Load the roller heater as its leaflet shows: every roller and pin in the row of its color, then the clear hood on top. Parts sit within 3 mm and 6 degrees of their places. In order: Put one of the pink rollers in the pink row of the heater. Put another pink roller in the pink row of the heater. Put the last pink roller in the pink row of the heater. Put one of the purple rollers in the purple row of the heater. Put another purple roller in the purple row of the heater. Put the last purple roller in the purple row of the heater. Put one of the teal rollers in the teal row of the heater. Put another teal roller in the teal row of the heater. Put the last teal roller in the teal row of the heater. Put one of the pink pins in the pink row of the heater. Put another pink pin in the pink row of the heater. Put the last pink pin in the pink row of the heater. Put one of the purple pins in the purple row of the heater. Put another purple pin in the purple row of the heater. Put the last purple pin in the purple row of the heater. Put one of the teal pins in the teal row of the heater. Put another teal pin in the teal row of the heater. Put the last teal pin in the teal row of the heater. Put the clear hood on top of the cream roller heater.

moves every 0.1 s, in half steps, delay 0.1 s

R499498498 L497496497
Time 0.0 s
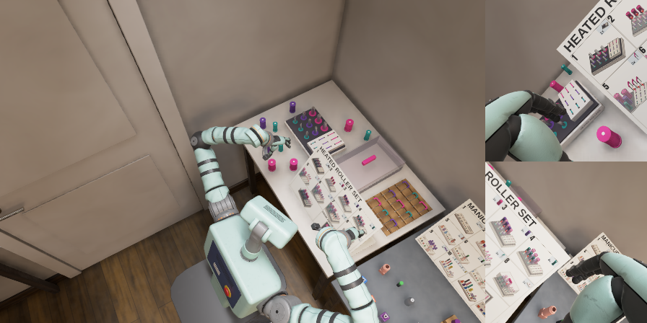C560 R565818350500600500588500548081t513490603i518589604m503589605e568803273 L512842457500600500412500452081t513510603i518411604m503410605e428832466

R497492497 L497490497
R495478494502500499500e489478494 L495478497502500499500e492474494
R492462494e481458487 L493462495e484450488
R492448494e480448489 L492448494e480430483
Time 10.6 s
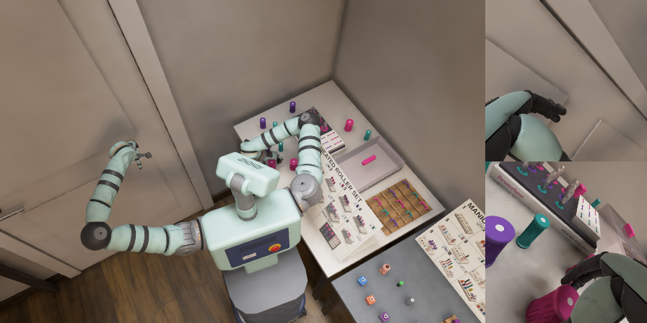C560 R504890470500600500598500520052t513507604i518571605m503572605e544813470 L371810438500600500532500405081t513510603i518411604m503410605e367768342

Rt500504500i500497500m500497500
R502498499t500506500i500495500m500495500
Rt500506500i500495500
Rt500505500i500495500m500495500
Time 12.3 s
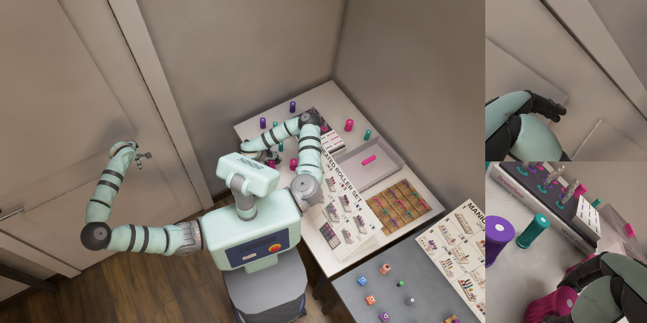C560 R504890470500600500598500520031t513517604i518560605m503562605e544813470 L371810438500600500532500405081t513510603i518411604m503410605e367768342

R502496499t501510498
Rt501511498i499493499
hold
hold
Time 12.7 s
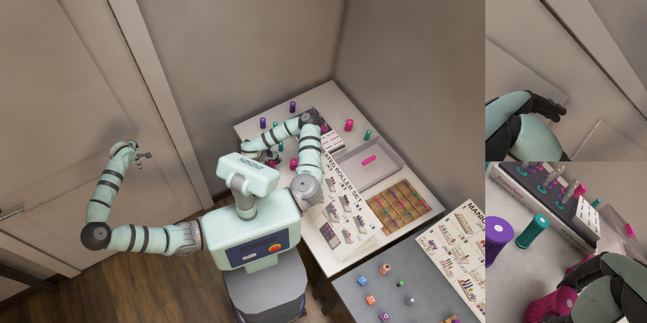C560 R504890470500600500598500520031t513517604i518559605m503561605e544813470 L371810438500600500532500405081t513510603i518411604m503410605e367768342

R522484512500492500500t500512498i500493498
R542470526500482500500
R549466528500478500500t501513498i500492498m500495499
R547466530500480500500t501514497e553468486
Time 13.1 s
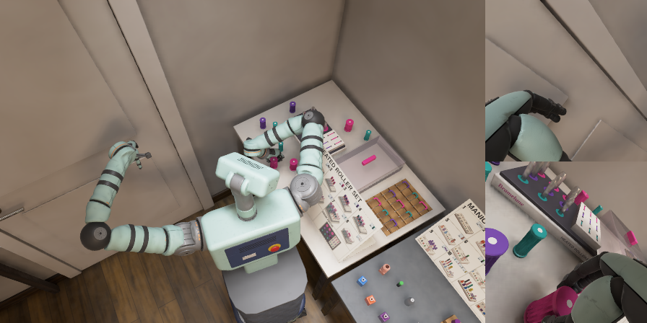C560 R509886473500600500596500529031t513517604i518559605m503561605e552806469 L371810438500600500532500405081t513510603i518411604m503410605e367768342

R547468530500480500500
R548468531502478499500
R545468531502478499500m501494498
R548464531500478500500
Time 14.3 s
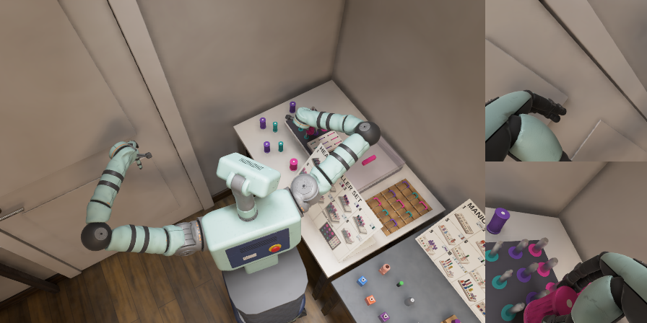C560 R556863506500600499552501585030t513517604i518559605m504561605e595791436 L372810438500600500532500405081t513510603i518411604m503410605e367768342

R578508553503468501500
R551516532503476501500
R523512514
R504502502
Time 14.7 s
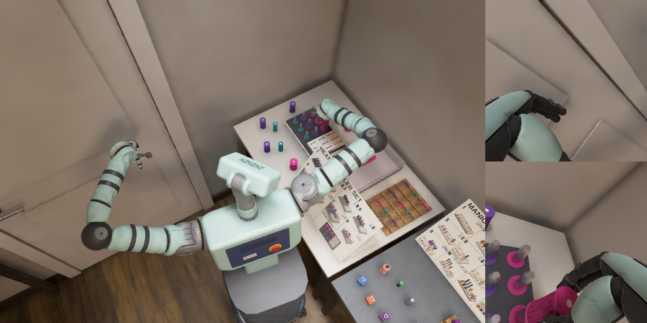C560 R572865517500600500532500595030t513517604i518559605m504561605e597793433 L372810438500600500532500405081t513510603i518411604m503410605e367768342

hold
hold
hold
R499496498500498500500
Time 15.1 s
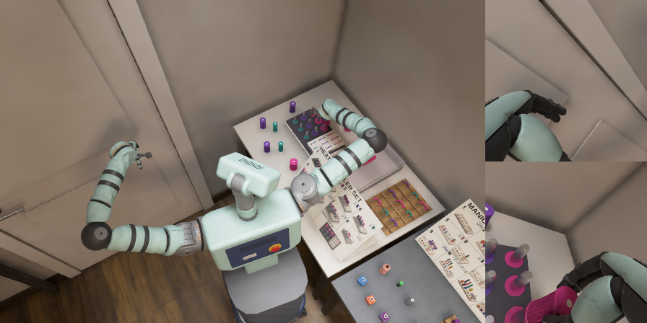C560 R572865517500600500532500595030t513517604i518559605m504561605e597793434 L372810438500600500532500405081t513510603i518411604m503410605e367768342

R498500501
R493506507500500496500
R491510508
R496512505
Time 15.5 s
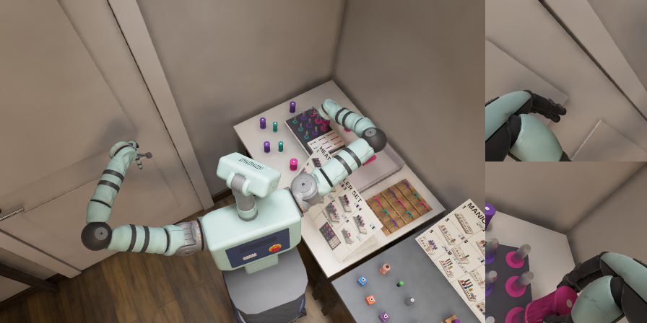C560 R571867518502600500531500595030t513517604i518559605m504561605e596793436 L372810438500600500532500405081t513510603i518411604m503410605e367768342

R500520500
R502532496
R500540496
R498542497
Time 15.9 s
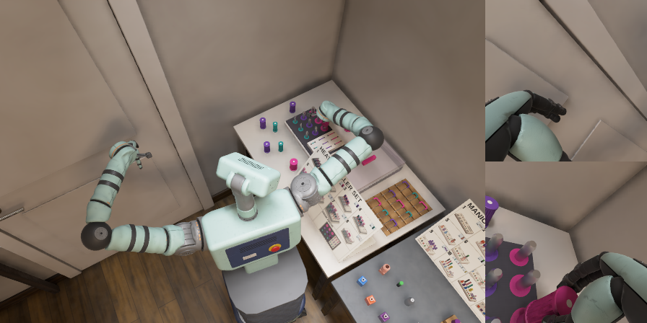C560 R571873519502600500531500595030t513517604i518559605m504561605e595796438 L372810438500600500532500405081t513510603i518411604m503410605e367768342

R499534498
R501520497
R501508497t501507499i500496499m500497499
Rt499500500i500499500m500499500
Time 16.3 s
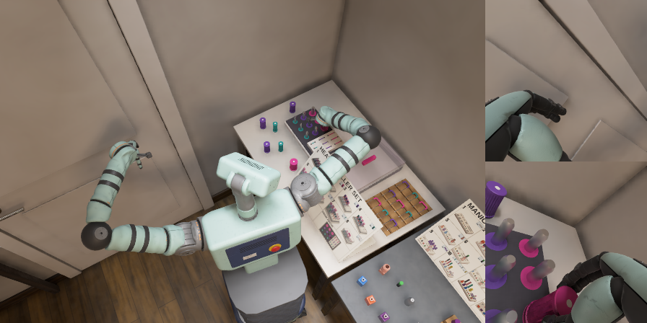C560 R571880519502600500531500595030t513517604i518559605m504561605e594798440 L372810438500600500532500405081t513510603i518411604m503410605e367768342

Rt500499500i500501500m500501500
Rt500499500i500502500m500502500
Rt500498500i500503500m500503500
Rt500498500i500503500m500503500
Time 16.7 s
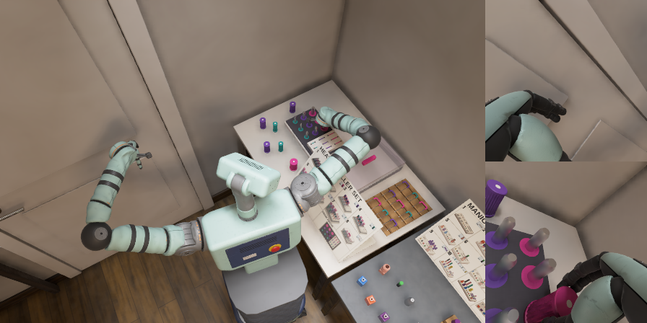C560 R570880519502600500531500595036t513515605i518562605m504564605e594798440 L372810438500600500532500405081t513510603i518411604m503410605e367768342

Rt500495500i500506500m500505500
hold
Ri499504500
hold
hold
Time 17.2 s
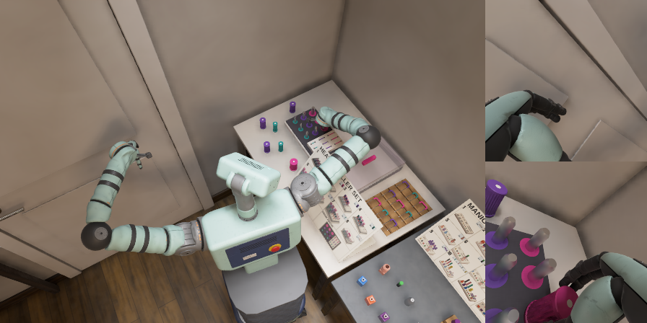C560 R570880519502600500531499595045t513510605i517568605m504568605e594798440 L372810438500600500532500405081t513510603i518411604m503410605e367768342

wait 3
R499496498
hold
hold
R498452497500506500500e500480493
R505412497500516500500t500498500i500503500m500502500
R538426500500524500500t500497500i500504500m500503500
R570462503500532500500
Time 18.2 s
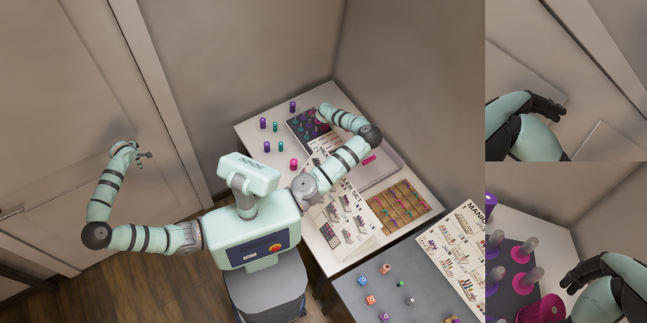C560 R572869519502600500539499592047t513510605i517569605m504569605e595793437 L372810438500600500532500405081t513510603i518411604m503410605e367767342

R591488509501534502500
R601506510501534502500
R594530507500534500500
R580550504500534500500
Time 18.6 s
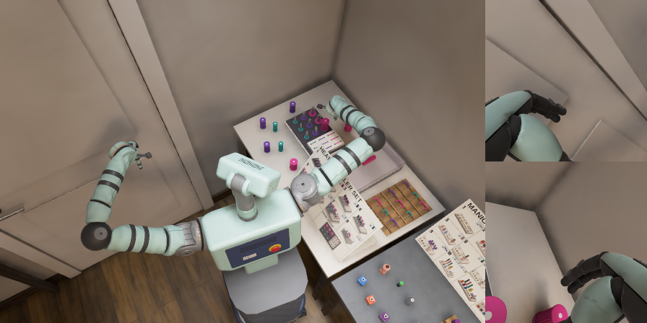C560 R592869521500600500561500579051t513508605i517571605m504571605e596795437 L372810438500600500532500405081t513510603i518411604m503410605e367767342

R553552502502528499500
R529540501502520499500
R511522498
hold
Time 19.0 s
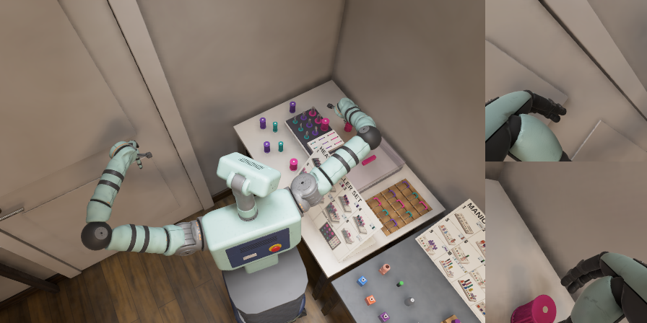C560 R602879522500600500574501567051t513508605i517571605m504571605e594799441 L372810438500600500532500405081t513510603i518411604m503410605e367768342

hold
hold
R498530501
R498560504
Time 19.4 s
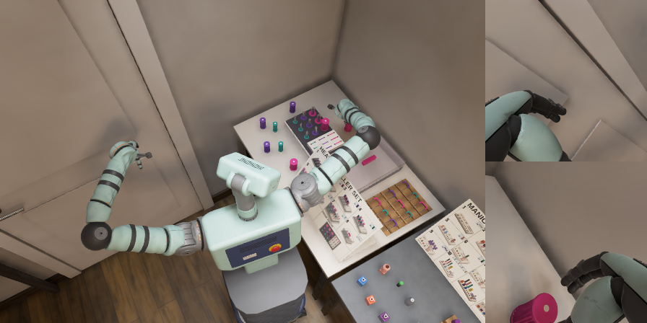C560 R602880521500600500574500567051t513508605i517571605m504571605e593800442 L372810438500600500532500405081t513510603i518411604m503410605e367767342

R498548504
R500520500e492508514
R500502496e495498508
R498496497
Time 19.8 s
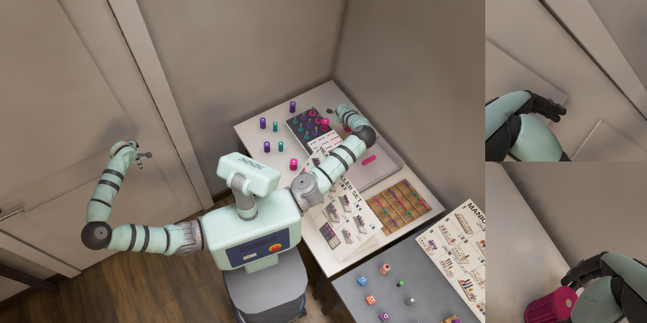C560 R602890522500600500574500567051t513508605i517571605m504571605e591803445 L372810438500600500532500405081t513510603i518411604m503410605e367767342

hold
Rt500503500i500497500m500497500
Rt500505500i500495500m500495500
Rm500495500
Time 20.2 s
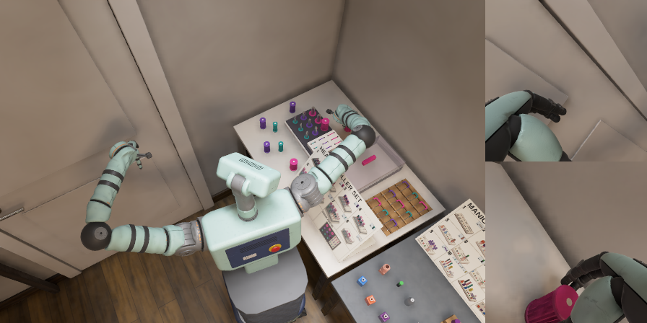C560 R602890522500600500574500567049t513509605i517570605m504570605e591803445 L372810438500600500532500405081t513510603i518411604m503410605e367767342

Rt500505500i500495500m500495500
Rt500504500i500495500m500495500
Rt500504500i500495500m500495500
Rt500504500i500495500m500495500
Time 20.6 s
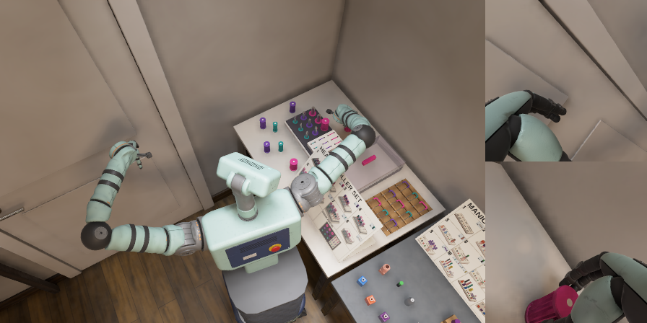C560 R602890522500600500574500567037t513514605i517564605m504564606e591803445 L372810438500600500532500405081t513510603i518411604m503410605e367767342

Rt499504500i500495500m500494500
Rt499499500i500495500m500499500
Ri500495500
Rt500506499i500498499m500497499
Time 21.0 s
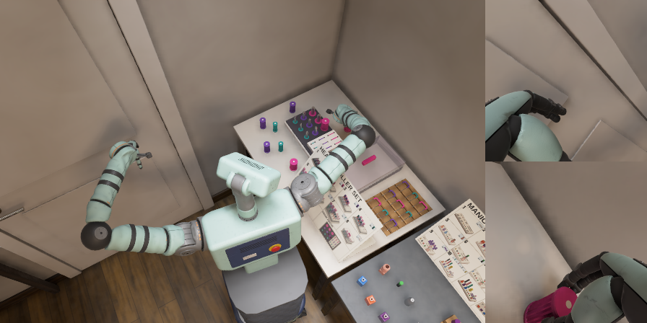C560 R602890522500600500574500567034t513514605i517559606m504561606e591803445 L372810438500600500532500405081t513510603i518411604m503410605e367767342

Rt501513498i500496499m500495499
Rt501511498i500498499m500497499
R494490499500504500500t501512498i500495499m500496499
R472460504500514500500t501510498
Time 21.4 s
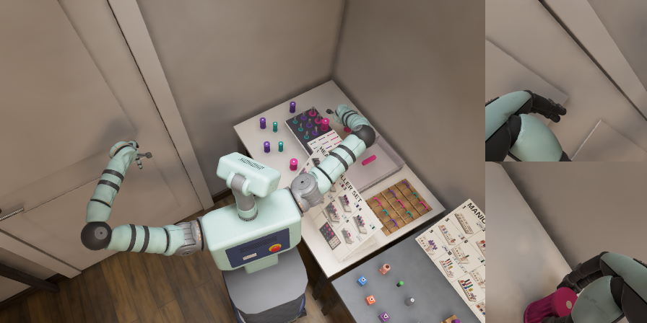C560 R602890522500600500575500567032t513516604i518559605m503561606e591803445 L372810438500600500532500405081t513510603i518411604m503410605e367767342

R445426511500524500500
R430410513500530500500t500511498i500494498m500494498
R428408512500532500500t500512498i500493498
R429408514500532500500t500514497i500492498m500493498
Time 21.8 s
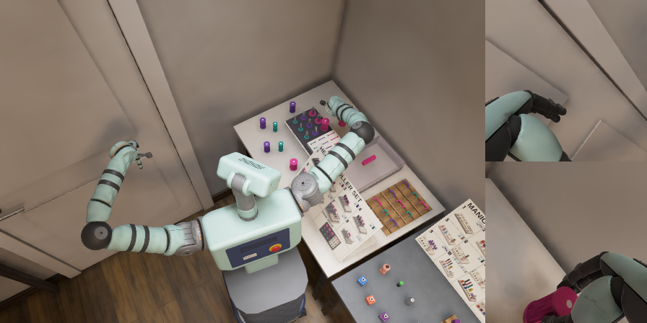C560 R590875525500600500586500552031t513516604i518559605m503561606e587797448 L372810438500600500532500405081t513510603i518411604m503410605e367767342

R427416515500530500500
R415446518499530498500
R404482520499530498500
R424512515500524500500
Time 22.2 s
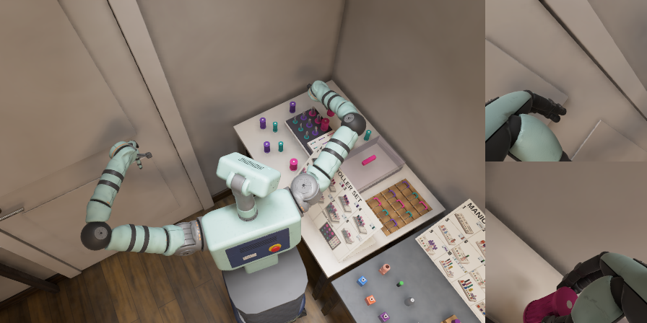C560 R573861529500600501595500531031t513517604i518558605m503560605e575793457 L372810438500600500532500405081t513510603i518411604m503410605e367767342

R458526508500516500500
R484518501500508500500
R496504498
Rt500510498i499495499m501495498
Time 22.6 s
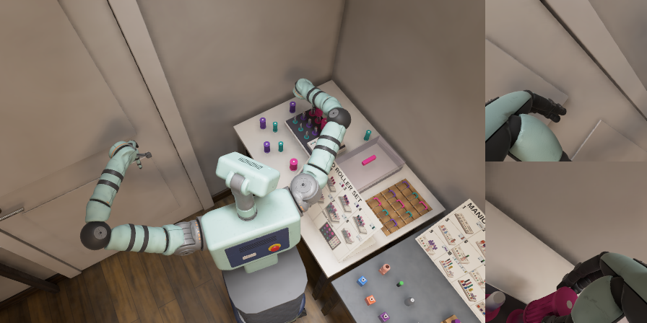C560 R565866531500600500598500520031t513517604i518558605m503560605e570796461 L371810438500600500532500405081t513510603i518411604m503410605e367767342

hold
hold
R503500501497500499500
R506506501493500497500
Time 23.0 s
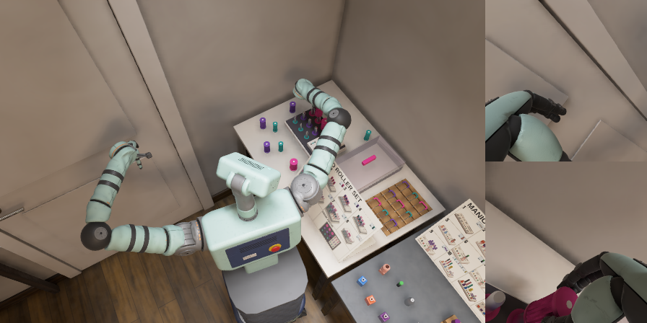C560 R565866531500600500598500521031t513516604i518559605m504560605e569796461 L371810438500600500532500405081t513510603i518411604m503410605e367767342

R506510501
R503514498
R501526497
R501536497
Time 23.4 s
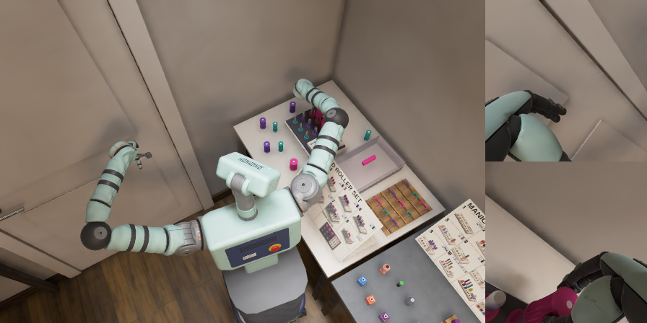C560 R566869531501600497598499520031t513516604i518559605m504560605e568799462 L371810438500600500532500405081t513510603i518411604m503410605e367767342

R501542497
R501540497
R499528498
R499514498t500508499i500496499m500497499
